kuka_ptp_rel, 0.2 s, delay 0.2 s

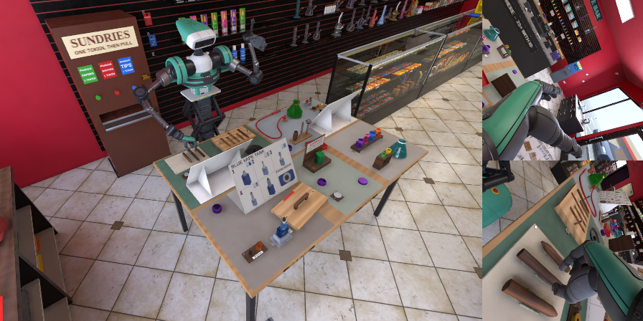R joints 14 76 -39 93 118 -46 -109, 410 -357 49, 34 -1 -94, 2 100 0, 14, tips 15 26 125, 15 67 126, 7 43 74, -10 40 66, -22 39 60. L joints 57 29 3 132 44 -88 120, 449 179 688, 56 -82 14, -83 -53 18, 96, tips 15 12 123, 21 -106 124, 4 -106 125, -13 -107 122, -28 -104 102. Torso joints 332. Base. Camera 1730 -935 1136, -61 46 -65, 62 79 -2

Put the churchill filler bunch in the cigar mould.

R: PTP_REL {A1 -0.28, A2 -1.78, A3 -0.20, A4 -1.83, A5 -0.55, A6 0.09, A7 -1.18}
L: PTP_REL {A1 -0.03, A2 0.01, A3 0.07, A4 0.05, A5 0.04, A6 -0.03, A7 0.00}
